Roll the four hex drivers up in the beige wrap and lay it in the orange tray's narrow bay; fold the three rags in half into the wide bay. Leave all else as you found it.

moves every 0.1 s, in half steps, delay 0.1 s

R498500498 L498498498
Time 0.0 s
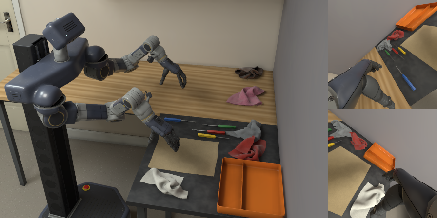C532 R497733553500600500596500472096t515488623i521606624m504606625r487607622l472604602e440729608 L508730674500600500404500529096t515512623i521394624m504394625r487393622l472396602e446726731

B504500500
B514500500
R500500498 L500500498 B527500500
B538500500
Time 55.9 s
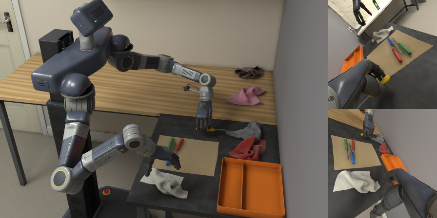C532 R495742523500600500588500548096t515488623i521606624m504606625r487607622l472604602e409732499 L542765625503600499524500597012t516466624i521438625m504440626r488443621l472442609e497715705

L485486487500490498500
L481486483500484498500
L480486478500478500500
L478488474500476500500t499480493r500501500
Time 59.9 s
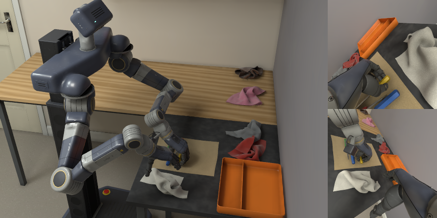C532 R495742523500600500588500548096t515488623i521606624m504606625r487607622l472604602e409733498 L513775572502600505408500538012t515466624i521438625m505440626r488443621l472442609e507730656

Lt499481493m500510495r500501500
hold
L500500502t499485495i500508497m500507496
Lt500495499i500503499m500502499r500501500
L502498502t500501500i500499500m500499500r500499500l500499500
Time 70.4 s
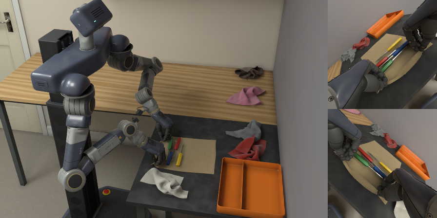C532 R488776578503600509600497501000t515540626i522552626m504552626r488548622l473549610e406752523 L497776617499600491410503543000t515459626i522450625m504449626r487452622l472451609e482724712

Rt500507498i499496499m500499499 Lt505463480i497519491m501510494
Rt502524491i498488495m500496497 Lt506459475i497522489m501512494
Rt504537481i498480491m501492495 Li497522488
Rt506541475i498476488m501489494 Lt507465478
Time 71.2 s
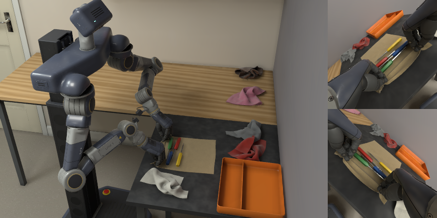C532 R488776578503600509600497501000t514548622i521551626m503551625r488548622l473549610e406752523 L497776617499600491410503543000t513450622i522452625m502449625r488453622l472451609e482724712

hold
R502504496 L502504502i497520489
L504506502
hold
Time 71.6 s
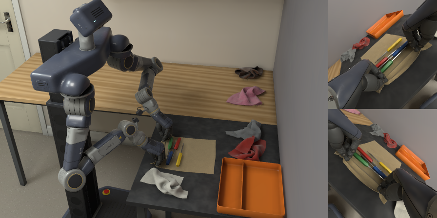C532 R489776578503600509600497501000t513548622i521551626m503551625r488548622l473549610e406752523 L497776617499600491410503543000t512450622i521452625m502449625r488453622l472451609e482724712

R500504498
L504506502
R502504498
hold
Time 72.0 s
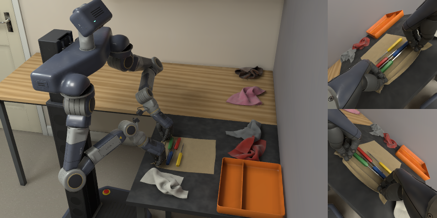C532 R489776578503600509600497501000t513548622i521551626m503551625r488548622l473549610e406752523 L497776617499600491410503543000t512450622i522452625m502449625r488453622l472451609e482724712

hold
R500504498 L502504502
Le506494500
L502506502
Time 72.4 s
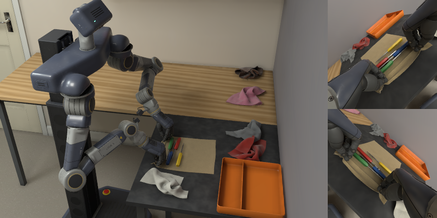C532 R489776577503600509600497501000t513548622i521551626m503551625r488548622l473549610e406753523 L498776617499600491410503543000t512450622i522452625m502449625r488453622l472451609e482724712

hold
hold
hold
R500498498 L502498502
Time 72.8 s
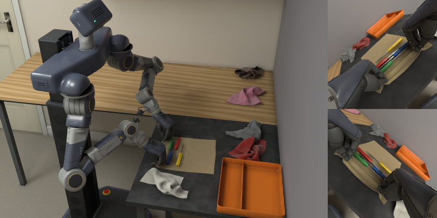C532 R489776577503600509600497501000t513548622i521551626m503551625r488548622l473549610e406752523 L498776617499600491410503543000t512450622i522452625m502449625r488453622l472451609e483723712

R502490496 L504492502
R502486496 L504488502
R502484498t507534479 L504486502
R502484498500500502500 L502484500500500502500
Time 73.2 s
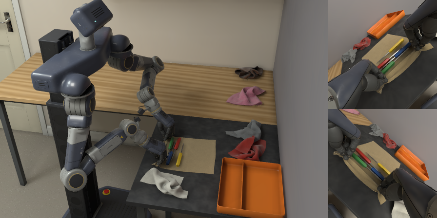C532 R490774577502600509600497501000t513549622i521551626m503551625r488548622l473549610e407753525 L499774617499600491409503542000t512450622i522453624m502448625r488453622l472451609e483722712

R504486500502500504500 L504484498
R506486500502500504500 L504486498502500504500
R506486498502500506500 L506488498503500508500
R508486497501500508500 L508488499503500510500
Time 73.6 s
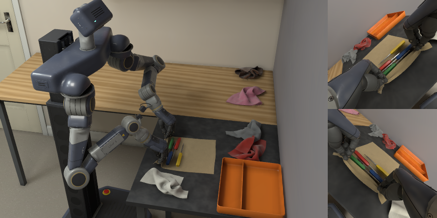C532 R492771577500600509600500501000t513549622i521551626m503551625r488548622l473549610e408756530 L500771617496600492409500542000t512450622i522453624m502448625r488453622l472451609e484721712

R508488497501500510500e511526593 L508488499501498510500
R510488497501500510500e507524645 L508488499501500510500
R508490499501500510500e510508687 L506490498503500510500
R502494500501500510500e511494649 L504492498501500508500
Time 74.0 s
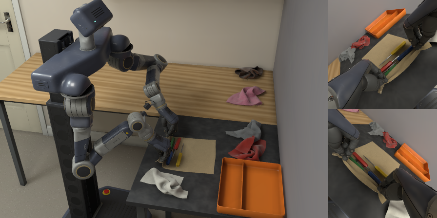C532 R494768576492599511600508501000t513549622i521551626m503551625r488548622l473549610e410761552 L502769617488599494410491542000t512450622i522453624m502448625r488453622l472451609e487719711

Re507492567
hold
R496500498
hold
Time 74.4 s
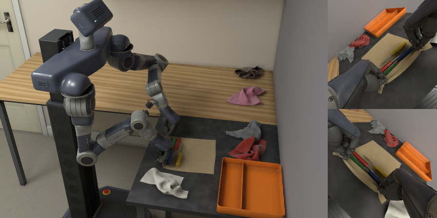C532 R494768576488599511599511502000t513549622i521551626m503551625r488548622l473549610e412760571 L502768617485599494410489542000t512450622i522453624m502448625r488453622l472451609e489718710

hold
hold
hold
hold
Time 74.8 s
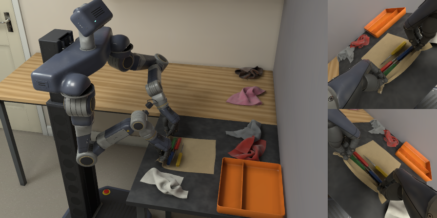C532 R494768576489599511599511502000t513549622i521551626m503551625r488548622l473549610e412760570 L502768617485599494410489542000t512450622i522453624m502448625r488453622l472451609e489718710

hold
hold
hold
hold
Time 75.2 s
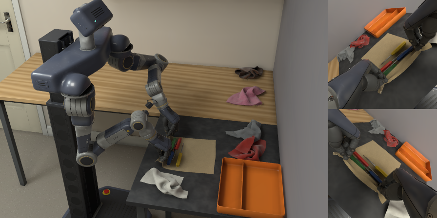C532 R494768576489599511599511502000t513549622i521551626m503551625r488548622l473549610e412760570 L502768617485599494410489542000t512450622i522453624m502448625r488453622l472451609e489718710

hold
hold
hold
hold
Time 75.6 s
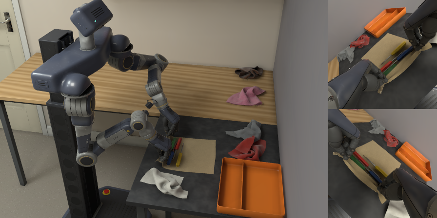C532 R494768576489599511599511502000t513549622i521551626m503551625r488548622l473549610e412760570 L502768617485599494410489542000t512450622i522453624m502448625r488453622l472451609e489718710

R498500500
R498502500
R496504500
R496504500500498498500e495506462
R496504500e496506446
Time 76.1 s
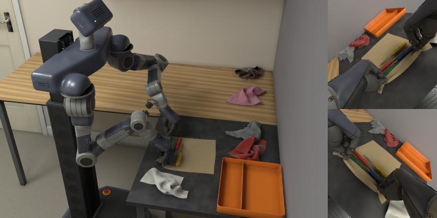C532 R494768576489599511599511501000t513549622i521551626m503551625r488548622l473549610e411760569 L502768617485599494410489542000t512450622i522453624m502448625r488453622l472451609e489718710

R496506500500498498500e497504440
R496508500
R496508500498498498500e502498424
R496506500e507492412
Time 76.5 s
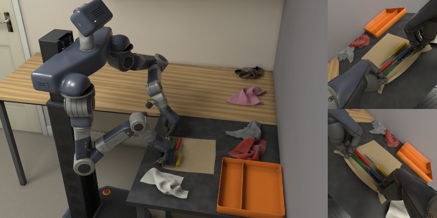C532 R493770576490599511599510503000t513549622i521551626m503551625r488548622l473549610e411761556 L502768617485599494410489542000t512450622i522453624m502448625r488453622l472451609e489718710

R496504500500498498500e513486409
R496504500502498498500e517480407
Re525474408
R498500500502498500500e533464408
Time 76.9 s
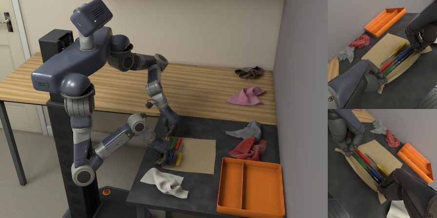C532 R493771576491599510600509504000t513549622i521551626m503551625r488548622l473549610e413758536 L502768617485599494410489542000t512450622i522453624m502448625r488453622l472451609e489718710

Re539456411
R498498500e542450417
R498496500502500502500e548446425
R498492500e549440432
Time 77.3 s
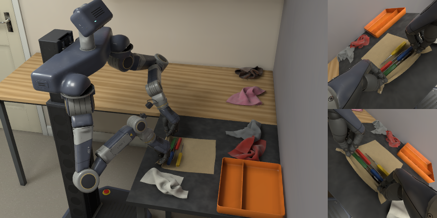C532 R493771576491599511599509505000t513549622i521551626m503551625r488548622l473549610e422749516 L502768616485599494410489542000t512450622i522453624m502448625r488453622l472451609e489718710

R500492500502500502500e551438442
R502490500502500502500e552436454
R502490500500502502500e549438460
R500488500500504502500e546440469
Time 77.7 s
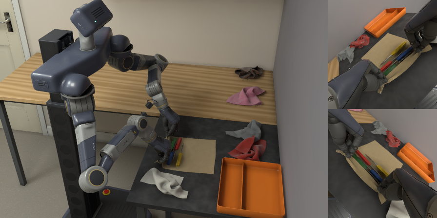C532 R493770576489599512599510505000t513549622i521551626m503551625r488548622l473549610e433735503 L502768616485599494410489542000t512450622i522453624m502448625r488453622l472451609e489719710

R502488500e540446475
R502488500500502502500e535452483
R502490500500502502500e529460488
R502492500e521468492
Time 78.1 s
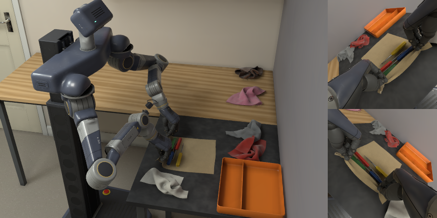C532 R494767576488599512599512503000t513549622i521551626m503551625r488548622l473549610e442723498 L502768617485599494410489542000t512450622i522453624m502448625r488453622l472451609e489719710

R500496500500502500500e514478495
R498496500e508486497
hold
hold
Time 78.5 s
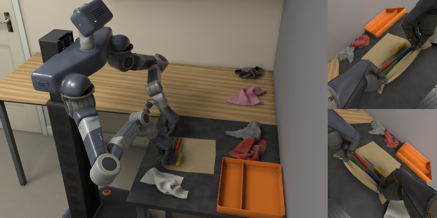C532 R494766576487598512599513502000t513549622i521551626m503551625r488548622l473549610e446718496 L502768617485599494410489542000t512450622i522453624m502448625r488453622l472451609e489718710

hold
hold
R506500498500500504500 L506496498502500504500
R516498497501500508500 L514494497503500508500
R520498498503500510500 L518494497503500510500
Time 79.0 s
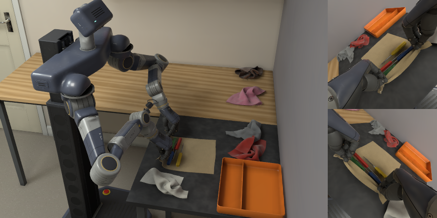C532 R495766576486598512599514502000t513549622i521551626m503551625r488548622l473549610e446718496 L503768616484598494410488542000t512450622i522453624m502448625r488453622l472451609e489718710

R518498497503500510500 L518492497501500510500
R516498497501500510500 L516492497501500510500
R516498497501500510500 L514494497503500510500
R518498497501500508500 L516496497503500510500
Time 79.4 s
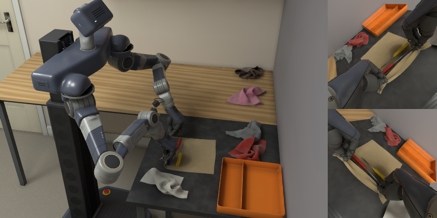C532 R499766576478597514598522502000t513549622i521551626m503551625r488548622l473549610e449716497 L507766616476597496411480542000t512450622i522453624m502448625r488453622l472451609e493716708

R518498497503500508500 L518496497501500510500
R516498497503500510500 L516496497501500510500
R516500497501500510500 L516498497501500510500
R518500497501500508500 L516500497503500510500
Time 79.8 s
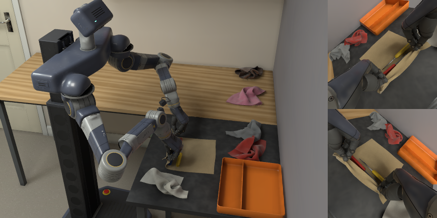C532 R503765575471594515596529503000t513549622i521551626m503551625r488548622l473549610e452715498 L510766615468595498413472541000t512450622i522453624m502448625r488453622l472451609e496715706

R518500497501500508500 L516498497503500508500e517488489
R516500495501500508500 L516498497501500508500e515488489
R516500495503500508500e515490507 L516500497501500510500
R516502497503500508500 L516502497501500510500
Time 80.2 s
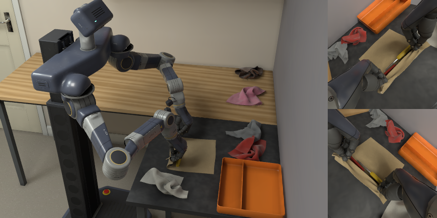C532 R507766575464592516593536503000t513549622i521551626m503551625r488548622l473549610e455714500 L514765615461592500416465541000t512450622i522453624m502449625r488453622l472451609e499713704

R518502497501500508500 L518500497501500508500
R518502497501500510500 L516500497503500508500
R516502497501500510500 L516502497503500510500
R516502497501500508500 L516502497501500510500
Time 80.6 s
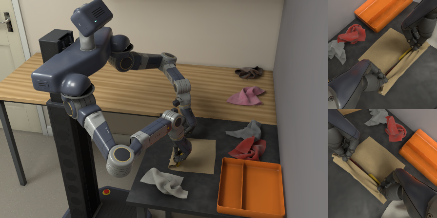C532 R511766574458589518590542504000t513549622i521551626m503551625r488548622l473549610e459713502 L518766614454589501419458540000t513449622i522453624m502449625r488453622l472451609e501712701

R516502497503500508500 L516502499501498508500
R516504497503500508500 L516504497501500508500
R516506497501500510500 L516504497501500508500
R516504495501500510500 L516504497501500508500
